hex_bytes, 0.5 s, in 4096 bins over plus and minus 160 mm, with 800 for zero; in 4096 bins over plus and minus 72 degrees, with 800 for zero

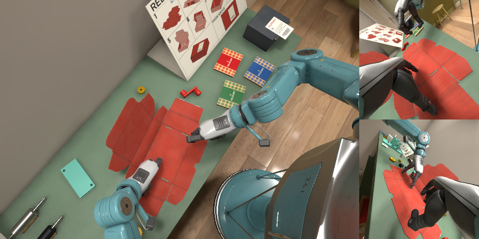R 67 705 168, -28 96 -8, -93 -29 -21, 29, tips 16 16 107, 16 78 107, 6 44 74. L -90 759 65, -1 100 1, -42 1 -91, 72, tips 15 13 123, 16 -104 124, 6 -44 74. Base. Camera 770, 0 95 32, 100 0 0

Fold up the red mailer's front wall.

96183799C93675FB1EB18800800800800800800800800800800800800800800800692800800800800800800800800800800800800
